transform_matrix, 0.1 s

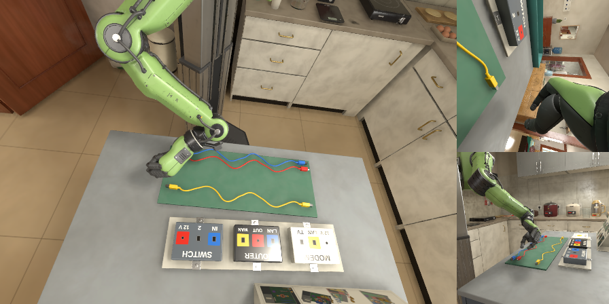R 82 -556 960, -77 -28 -57, 31 -95 5, 11, tips 15 28 125, 15 65 126, 6 43 75, -10 40 66. Base. Camera 361 -709 1538, -18 48 -86, 84 53 12
matrix: 0.552 0.308 -0.775 0.082 0.140 -0.950 -0.278 -0.556 -0.822 0.046 -0.568 0.960; gripper: 0.011; thumb: 0.015 0.028 0.125; index: 0.015 0.065 0.126; middle: 0.006 0.043 0.075; ring: -0.010 0.040 0.066
base: 0.000 0.000 0.000

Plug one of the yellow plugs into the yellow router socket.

matrix: 0.554 0.308 -0.774 0.081 0.140 -0.950 -0.278 -0.556 -0.821 0.046 -0.569 0.961; ring: -0.010 0.040 0.067
base: 0.000 0.000 0.078
